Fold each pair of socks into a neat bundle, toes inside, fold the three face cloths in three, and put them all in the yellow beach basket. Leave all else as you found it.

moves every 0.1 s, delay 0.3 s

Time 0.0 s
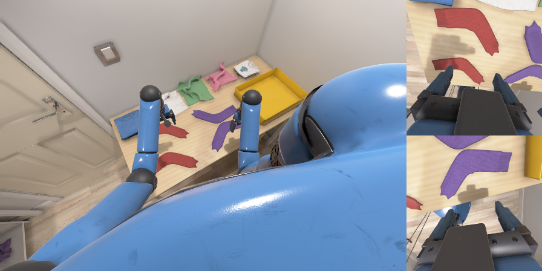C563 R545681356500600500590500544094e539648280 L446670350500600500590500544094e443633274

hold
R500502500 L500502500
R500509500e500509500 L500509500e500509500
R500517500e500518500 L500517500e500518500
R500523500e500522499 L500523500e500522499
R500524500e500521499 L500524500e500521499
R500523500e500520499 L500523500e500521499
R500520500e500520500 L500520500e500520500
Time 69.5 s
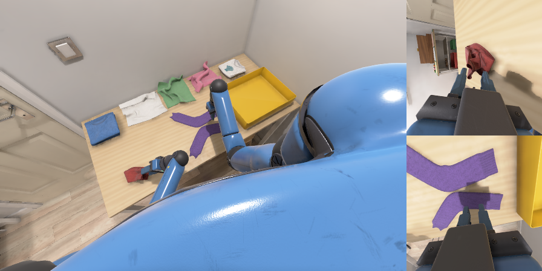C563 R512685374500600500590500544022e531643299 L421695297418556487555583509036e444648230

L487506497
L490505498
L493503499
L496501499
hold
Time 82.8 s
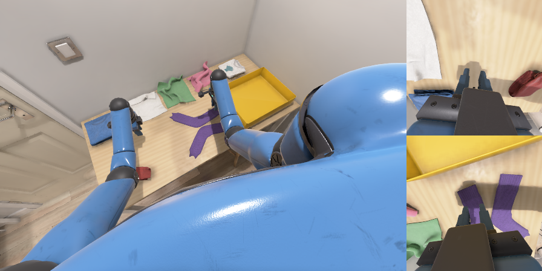C563 R513689395500600500544500410025e529635317 L406689352500600500528500404025e428631275

R495500495 B502493500
R494500494 B503492500
R493500493 B503491500
R492500493 B503491500
R492500493 B503490500
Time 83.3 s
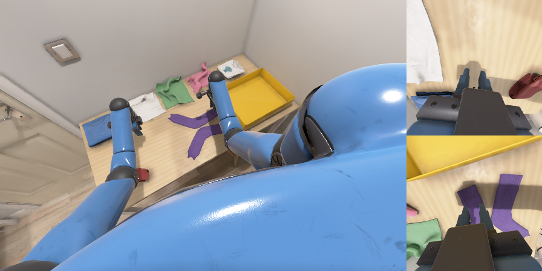C563 R510689392500600500544500410025e528636314 L406689352500600500528500404025e428631275

R491499492 B503489500
R491500491 B503488500
R491500491 B504487500
R490500491 B504486500
R489500490 B504486500
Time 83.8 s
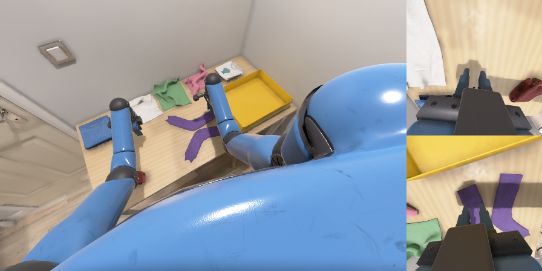C563 R505689388501600500544500410025e528638311 L406689352500600500528500404025e428631275

R489500490 B505486500
R489499490 B505486500
R488500489 B504485500
R488500488 B504485500
R488500488 B505484501
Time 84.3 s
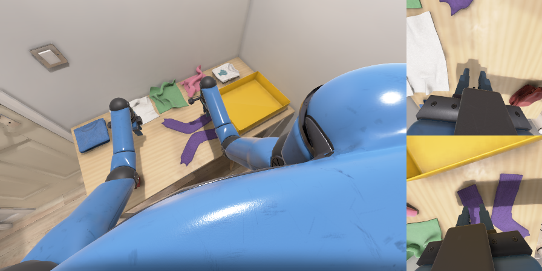C563 R499689382501600500544500410025e525639307 L406689352500600500528500404025e428631275

R488500489 B505484500
R488500489 B505484500
R488500489 B505484500
R487499488 B505484500
R488499488 B505484500
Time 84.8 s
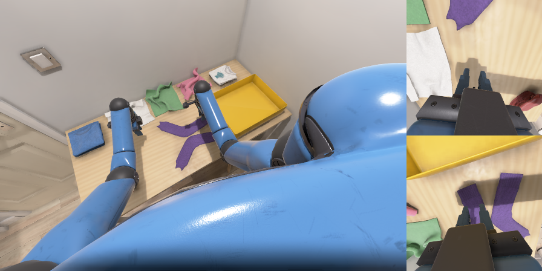C563 R492690376501600501544500410025e524641303 L406689352500600500528500404025e427631275

R488500489 B505484500
R488500489 B505484500
R488500489 B504485500
R488500489 B504485500
R488499489 B505485500
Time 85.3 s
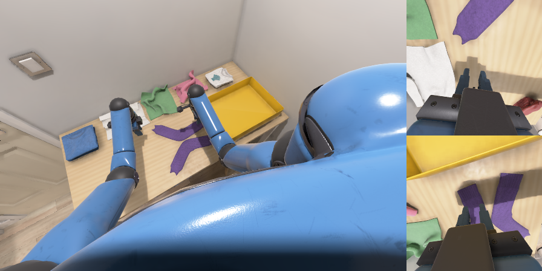C563 R485689370501600500544500410025e523642300 L406689352500600500528500404025e428631275

R489499489 B505485500
R489500490 B504486500
R489500491 B504486500
R490499491 B504487500
R491500491 B504488501
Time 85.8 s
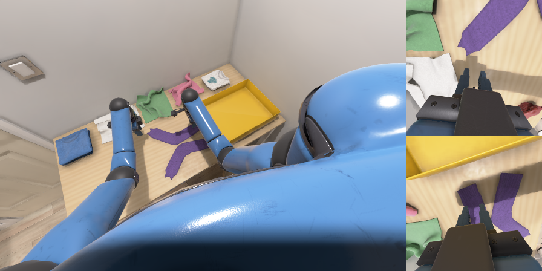C563 R479689364501600500544500410025e522642297 L406689352500600500528500404025e428631275

R491500491 B504488501
R491500491 B503488500
R492500493 B503490500
R493499493 B503491500
R493499493 B503491500
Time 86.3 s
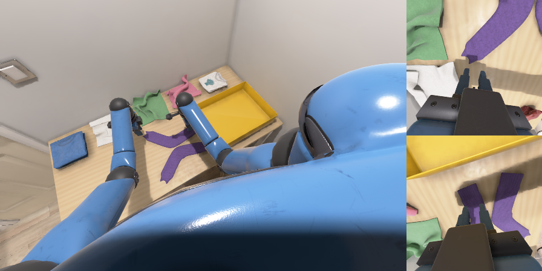C563 R474689359501600501544500410025e521643296 L406689352500600500528500404025e428631275

R494500494 B502492500
R494500495 B502493500
R495500495 B502494500
R496499496 B502495500
R497499497 B501496500
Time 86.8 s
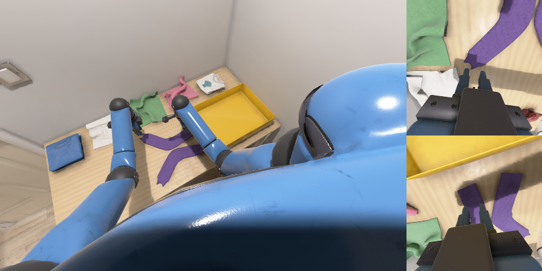C563 R470690356501600500544500410025e520643294 L406689352500600500528500404025e428631275

R497500498 B501497500
R498500498 B501498500
hold
hold
hold
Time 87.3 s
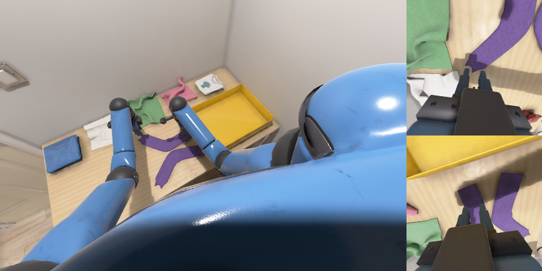C563 R468690354500600500544500410025e519643294 L406689352500600500528500404025e428631275

R500506503 L500506500
R501513507 L501513501
R501518511 L501518502
R501520512 L501521502
R501521512 L501522501
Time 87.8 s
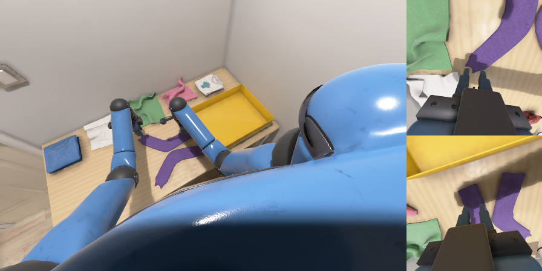C563 R468693356501600500544500410025e519643295 L407693352500600500528500404025e428630275

R501521511500501501500 L500521501
R501519508 L500518501
R500516506 L500515501
R500512503 L501512500
R500509501 L500510500
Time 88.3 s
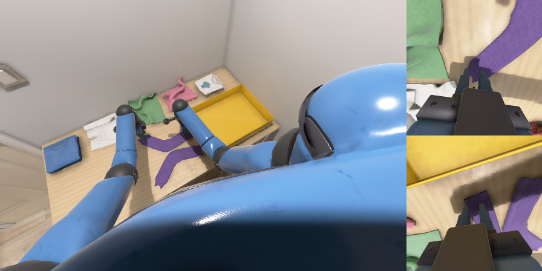C563 R469705362500600500543500410025e517641298 L407705353500600500528500404025e427628277

R501506500 L500507500
R500504500 L500504500
R500502499500500500497
R500501499500500500508
hold
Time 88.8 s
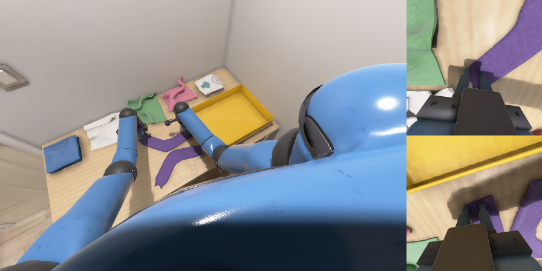C563 R469709363500600500543500410025e517640300 L407709353500600500528500404025e427627279

hold
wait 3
R500501500500500500497 L500501500500500500497
hold
hold
R500501500500500500497 L500501500500500500497
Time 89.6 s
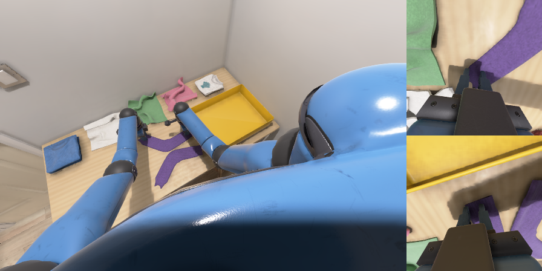C563 R469709363500600500543500410023e517640299 L407709353500600500527500404025e427627279

hold
R500501500500500500497 L500501500500500500497
hold
R500502500500500500497 L500501500500500500497
hold
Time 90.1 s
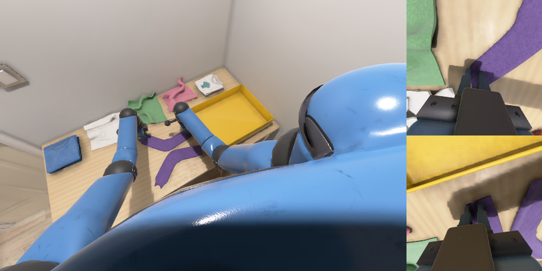C563 R468709363500600500543500410014e517640299 L407709353500600500527500404016e427627280

R501501500500500500497 L500501500500500500497
hold
R500502500500500500497 L500501500500500500497
hold
L500502499500500500497
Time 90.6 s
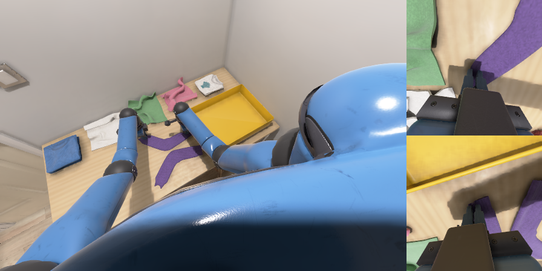C563 R469709363500600500543501410004e517641299 L407709353500600500527500404005e427627280

hold
hold
R500501500499500500508
hold
L500501500500500500508
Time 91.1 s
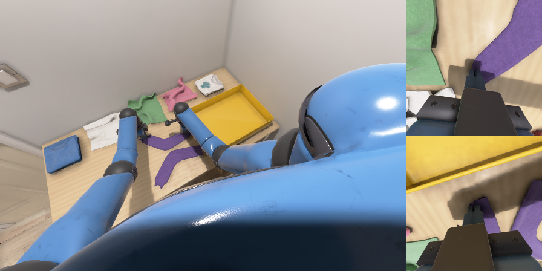C563 R468709363500600501543501410004e517641299 L407709353500600500527500404003e427627279

hold
hold
L500502500500500499508
hold
hold
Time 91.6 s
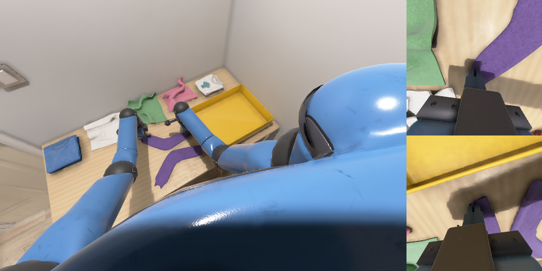C563 R469709363500600500543500410004e517640300 L407709353500600501527501404004e427627279

R501497499501500500500 L501493498
R501492498 L502483496500500501500
R502487496502500500500 L503474494502499501500
R502483496502500501500 L504468491502498501500
R503483495502500501500 L505467489502498501500
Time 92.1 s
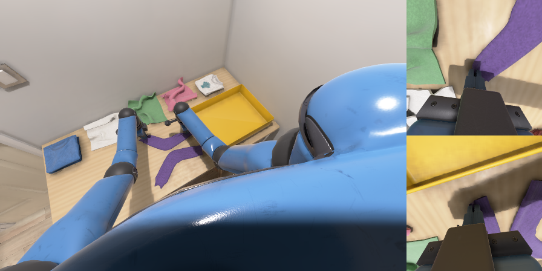C563 R469707362500600501543501410004e518641298 L407705352500600501527501404004e428629276

R503484495503500501500 L506469489503498500500
R503485494503500502500 L507472488503498501500
R504486493503500502500 L507474486503497501500
R504487493504500502500 L509475484504497501500
R504488492505500502500 L510476482505497502500
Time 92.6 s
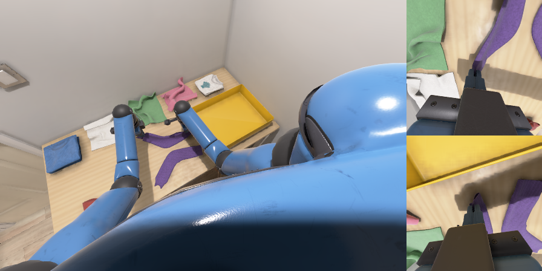C563 R470698359497600506543507410004e521643293 L410688347498600507531507405004e431637266

R505489490505500502500 L511479480505497502500
R505490490506500502500 L511482479505497502500
R505492490506500503500 L512485478505497502500
R506493490506500503500 L513488477506496502500
R507493489506500503500 L513490476506496503500
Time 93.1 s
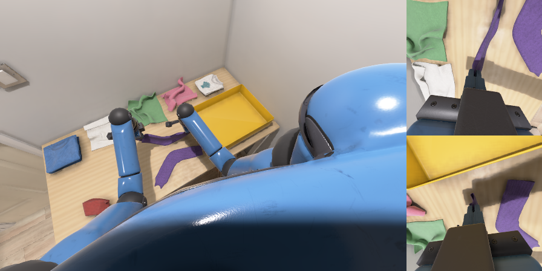C563 R473692355493599515543517411004e527646285 L416676337494599516536517408004e435643253

R507494488506500503500 L513491476506497503500
R505496490505500502500 L511493480505497502500
R504497493504500502500 L507495485504498501500
R502499497 L504498493502499501500
hold
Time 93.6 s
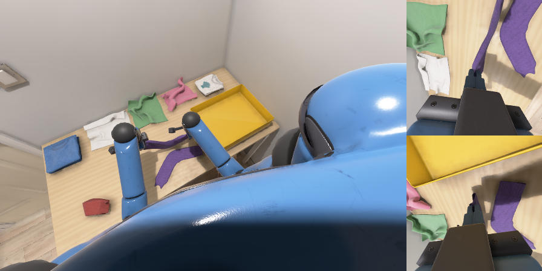C563 R476688349488596526542529414004e535648275 L422670324488596526541529414004e440647237

hold
hold
hold
hold
hold
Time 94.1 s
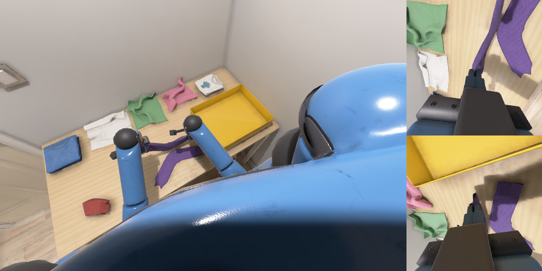C563 R477688348486595528541531414004e536648273 L424670322486595528541531414004e441647234

hold
L500500500
hold
hold
hold
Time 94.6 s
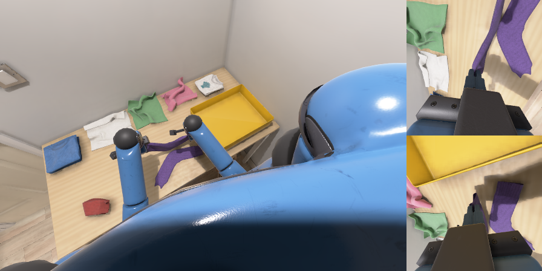C563 R477688348486595528541531414004e536648273 L424670322486595528541531414004e440647234

hold
hold
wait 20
R502503500502500501500 L502503499501500500500
R504506500503500501500 L503506498503500501500
R506508500504500502500 L504508497504500502500
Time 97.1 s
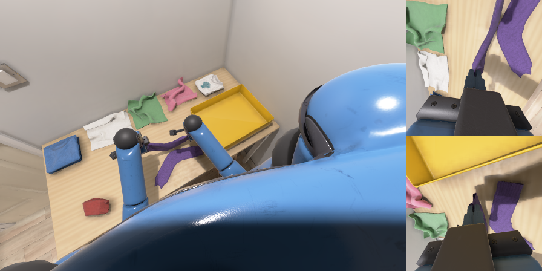C563 R477688348486595528541531414004e536648273 L424670322486595528541531414004e440647234

R506508499505500502500 L505509495505500502500
R505507495505500502500 L507508490505499502500
R504505492505500502500 L508507486504499502500
R506504490504500502500 L510508481504498502500
R507504487504500502500 L511508477504497502500
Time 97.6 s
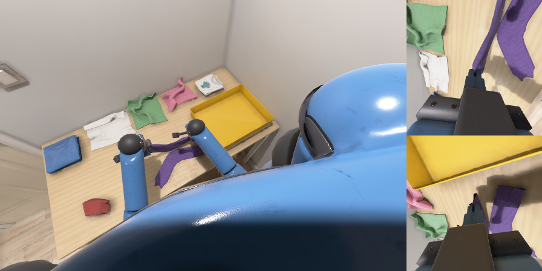C563 R479692348484593534540538417004e541648267 L426674321484593534541538417004e442648225

R506504486504500502500 L512509475504496502500
R506504487504500502500 L512510476504496502500
R506505489505500503500 L510512478504497502500
R505506490505500503500 L509514480505497502500
R504507491505500502500 L509516481505497503500
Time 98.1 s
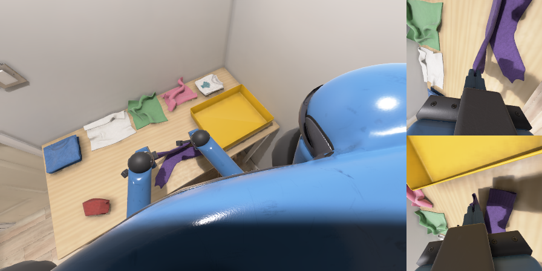C563 R483695341480589542539546420004e550647259 L432679308477589540544546423004e441647207

R504507491505500502500 L509517482504497503500
R504508491505500502500 L508518484504497502500
R504508492504500502500 L507520485504497502500
R504509493504500503500 L507522485504498503500
R504510493504500503500 L507524486504498503500
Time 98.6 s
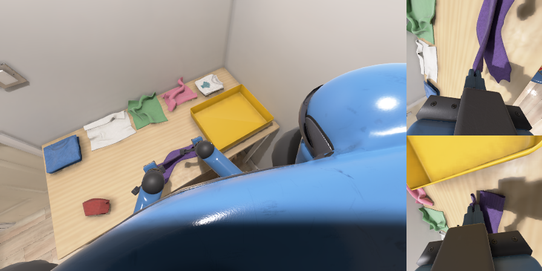C563 R485699336476583550536555425004e558644252 L437688298470583546546555430004e434643193

R503510493505500502500 L507525487504498502500
R503510493504500501500 L506525488503498502500
R502508495503500501500 L504521491502499502500
R502506497502500501500 L503515494502500501500
R501503498 L502508496
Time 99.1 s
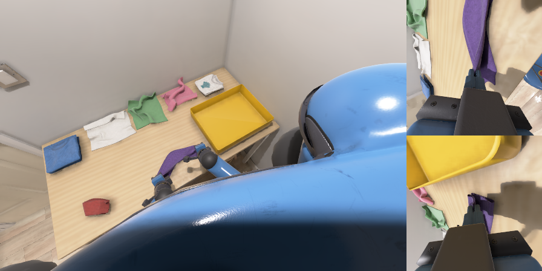C563 R487704332473578557534563430004e564642250 L441701290464578551545563436004e424641191

hold
hold
L500500500500499500500
hold
hold
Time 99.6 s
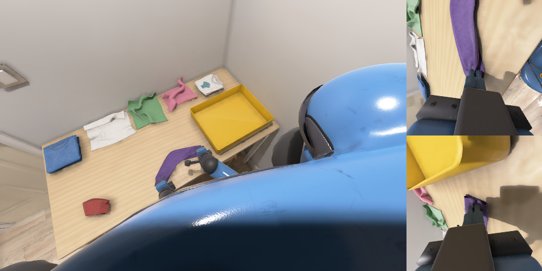C563 R488706331472577558533564431004e566642250 L442706288463577552545564438004e422640192

R500500500500500500516 L500499500500500500516
hold
R500499500 L500499500
hold
hold
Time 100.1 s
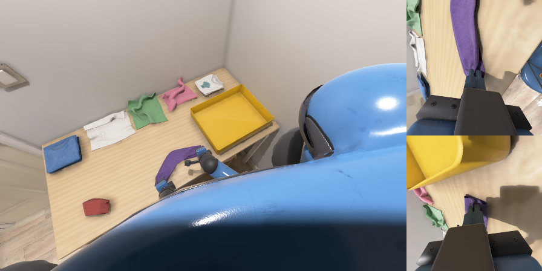C563 R488706331472577558533564431004e566642250 L442706288463577552545564438011e422640192

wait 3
R501499499 L500499499
L501498499
R501498498 L501498499
R502498496499500500500 L502499496499500499500
R503499493497500499500 L503499493497500498500
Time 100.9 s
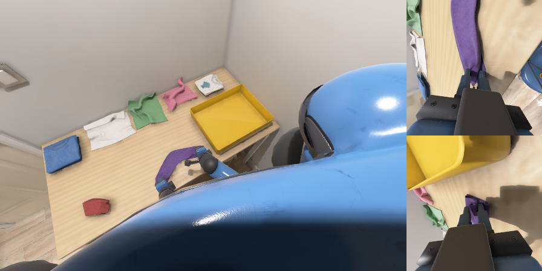C563 R488705330472577558533564431020e566641249 L442705288463577552545564438020e422640192

R505499490495500497500 L505499490495500497500
R506499488493500496500 L506500488493500496500
R505500489491500496500 L505499489492500495500
R503499492491500496500 L503498492492500494500
R501496497491500496500 L501496497492500493500
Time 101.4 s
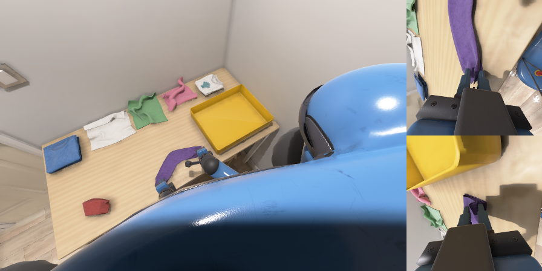C563 R490705327475581553535559427020e567641249 L444705284466581548547559435020e421640191

R499492501490500495500 L500493501491500494500
R498488504489500495500 L499488503490500494500
R498485505489500495500 L498485505490500493500
R498484505489500494500 L497484506491500493500
R498484505490500495500 L497484505491500493500
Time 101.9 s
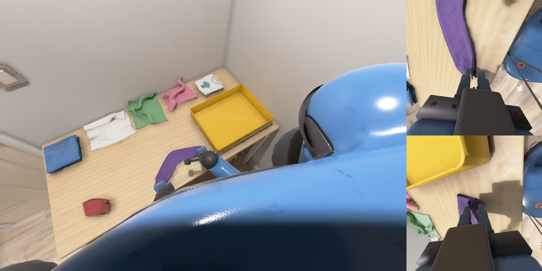C563 R491702325482591538539542418020e560643251 L445702282476591534553542426020e428641190

R498486505492500496500 L498486504492500495500
R498490504494500497500 L498489504495500497500
R499495502496500498500 L499494502497500498500
hold
hold
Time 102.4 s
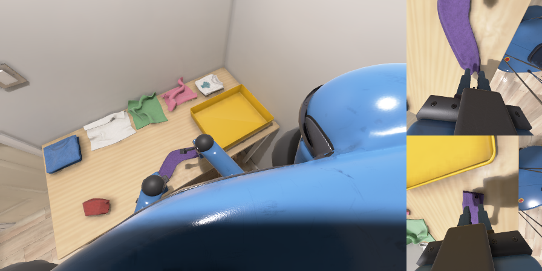C563 R489693327490597520543522412020e550647258 L443693285488598518557522421020e437644196

hold
R500496501501500500500 L499502500499504500505
R501493503 L498503501497508500500
R502491504501499501500 L497503501496511500500
R503489506501498501500 L497504501496513500500
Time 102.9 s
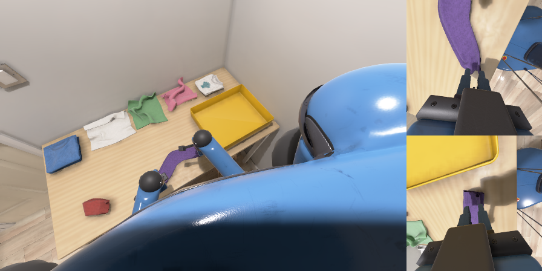C563 R489693327491598519543521412020e549647259 L443693285488598517557520420020e438644197

R505487508501497500500 L497505501496515500500
R505486509501497500500 L496505501496516500500
R506486510501496501500 L496505501495517499500
R507485512500496500500 L496506501495518499500
R508485514500496500500 L496507501495518499500
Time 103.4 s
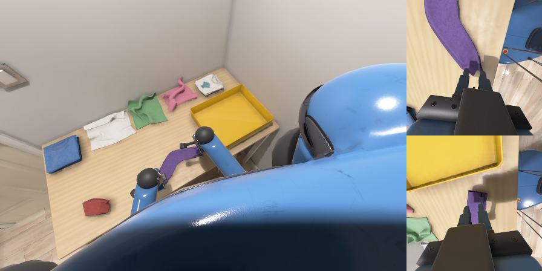C563 R491686331489597520546523414020e548647260 L441696285493599511532513406025e440645200

R508485515501495500500 L496507502496518499500
R509486515501495500500 L496506502496517499500
R510486515501494501500 L497506501497516499500
R511487516501494501500 L498507500497514498500
R511488517501494500500 L498506500498512499500
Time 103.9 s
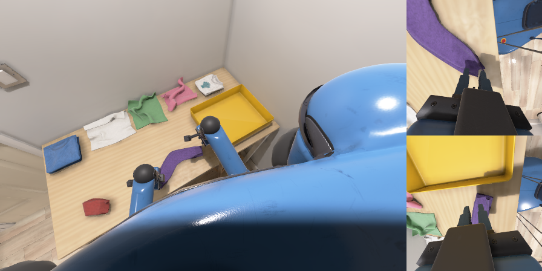C563 R496678339487597520553524419020e543648263 L439700286497600504499504400025e442646204

R511490518501494500500 L498506501499510499500
R512492519501494500500 L499506501499508499500
R515493522500491500500 L500505500499506500500
R519495526500489499500 L500505499500505500500
R523496530500488499500 L500505500500504500500
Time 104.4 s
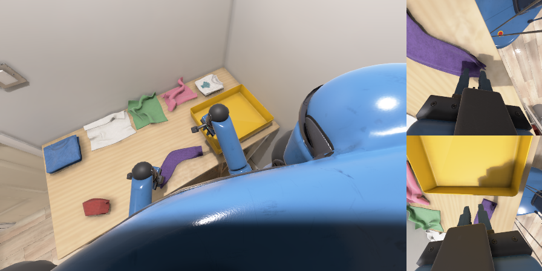C563 R502672349483596520562526426020e539648269 L438703287501600500477500403025e443647207

R525496532500487500500 L500505500500503500500
R525496531500488500500 L500505500500502500500
R523497528500492500500 L500505500500502500500
R520498524500496499500 L500505500
R516499520 L500505500
